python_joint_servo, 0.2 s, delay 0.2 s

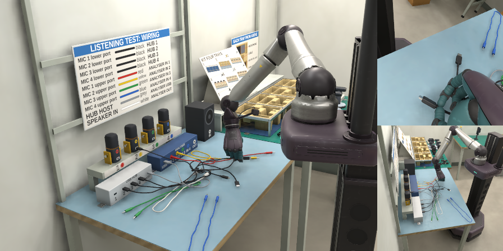R joints 75 73 44 102 134 -52 81, 320 -203 34, -15 -24 -96, -11 97 -23, 0, tips 18 38 106, 19 52 108, 7 44 63, -10 41 57, -22 41 51. Torso joints 776. Base. Camera 123 1210 729, 26 -90 -35, -96 -27 -4
arm.servo_j([1.301, 1.271, 0.763, 1.786, 2.346, -0.909, 1.406])
arm.gripper.move(0.000)
arm.move_thumb(0.018, 0.038, 0.106)
arm.move_index(0.019, 0.052, 0.108)
arm.move_middle(0.007, 0.044, 0.063)
arm.move_ring(-0.010, 0.041, 0.057)
arm.move_little(-0.022, 0.041, 0.051)
torso.move(0.776)
base.move(0.000, 0.000, 0.000)

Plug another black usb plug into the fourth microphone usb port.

arm.servo_j([1.299, 1.281, 0.795, 1.737, 2.366, -0.993, 1.327])
arm.move_thumb(0.020, 0.052, 0.098)
arm.move_index(0.022, 0.039, 0.098)
arm.move_middle(0.007, 0.045, 0.062)
arm.move_ring(-0.010, 0.042, 0.056)
arm.move_little(-0.022, 0.042, 0.050)
